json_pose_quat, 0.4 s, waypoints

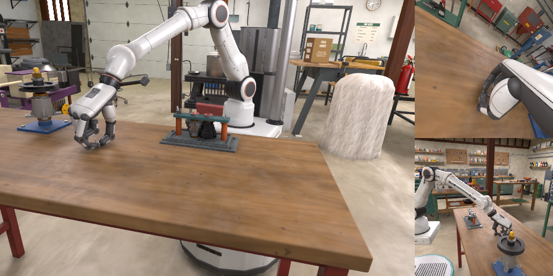R 729 -207 0, 0 0 -100, 100 -8 0, 1, tips 24 50 154, 26 81 157, 9 63 92, -14 60 82, -31 59 74. Base. Camera 1264 430 334, -84 -41 -35, -46 89 5
{"arm": {"position": [0.729, -0.207, 0.000], "rotation": [0.001, 0.736, 0.677, 0.000], "gripper": 0.001, "thumb": [0.024, 0.050, 0.154], "index": [0.026, 0.081, 0.157], "middle": [0.009, 0.063, 0.092], "ring": [-0.014, 0.060, 0.082], "little": [-0.031, 0.059, 0.074]}, "base": [0.000, 0.000, 0.000]}

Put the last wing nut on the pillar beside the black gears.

{"arm": {"position": [0.729, -0.207, 0.004], "gripper": 0.000, "thumb": [0.025, 0.055, 0.152], "index": [0.026, 0.076, 0.154], "middle": [0.009, 0.064, 0.089], "ring": [-0.014, 0.061, 0.080], "little": [-0.030, 0.059, 0.074]}}
